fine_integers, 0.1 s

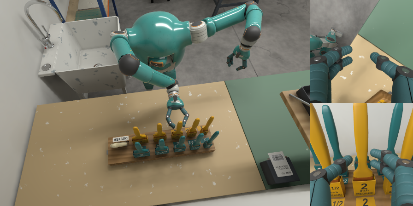R 596 27 178, 100 -3 -6, -3 -100 1, 33, tips 0 -25 145, 12 24 146, -12 25 146. L 278 425 178, -1 0 -100, 85 52 -1, 33, tips 0 26 145, 12 -25 147, -12 -25 147. Base. Camera 906 -91 1010, -48 2 -88, 12 99 -5
59605,2709,17828,22639,-249,21386,3268,0,-2535,14496,1151,2425,14604,-1152,2461,14617,27797,42512,17765,-15357,-27297,51,3327,0,2553,14516,1151,-2489,14694,-1151,-2481,14651,0,0,0

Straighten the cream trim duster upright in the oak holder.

56676,2714,18482,22714,-206,21348,3831,0,-3057,14501,1152,2922,14661,-1151,2923,14614,27780,42514,17764,-15356,-27298,51,3304,0,2579,14523,1152,-2480,14699,-1152,-2488,14645,16,0,-2
